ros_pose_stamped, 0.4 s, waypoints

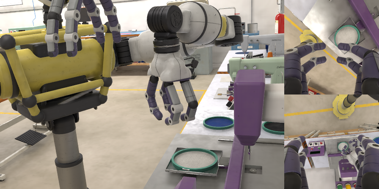R 511 -100 503, 0 0 -100, -45 89 0, 202, tips 29 -117 235, 29 116 235, -29 116 235, -29 -116 235. L 569 147 203, 0 0 -100, 97 -23 0, 40, tips 29 33 210, 29 -33 211, -29 -33 211, -29 32 210. Camera 1337 -556 599, -76 58 -27, 62 78 -9
right_pose: {position: {x: 0.5114, y: -0.1001, z: 0.5029}, orientation: {x: -0.231, y: 0.973, z: 0.000, w: 0.000}}
right_gripper: {position: 0.2017}
right_thumb: {thumb_x: 0.0295, thumb_y: -0.1166, thumb_z: 0.2346}
right_index: {index_x: 0.0295, index_y: 0.1164, index_z: 0.2347}
right_middle: {middle_x: -0.0295, middle_y: 0.1164, middle_z: 0.2347}
right_ring: {ring_x: -0.0295, ring_y: -0.1164, ring_z: 0.2347}
left_pose: {position: {x: 0.5693, y: 0.1466, z: 0.2029}, orientation: {x: -0.784, y: -0.621, z: -0.001, w: 0.001}}
left_gripper: {position: 0.0401}
left_thumb: {thumb_x: 0.0294, thumb_y: 0.0331, thumb_z: 0.2104}
left_index: {index_x: 0.0295, index_y: -0.0326, index_z: 0.2106}
left_middle: {middle_x: -0.0295, middle_y: -0.0325, middle_z: 0.2107}
left_ring: {ring_x: -0.0295, ring_y: 0.0325, ring_z: 0.2102}

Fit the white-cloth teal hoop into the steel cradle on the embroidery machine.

finished: true
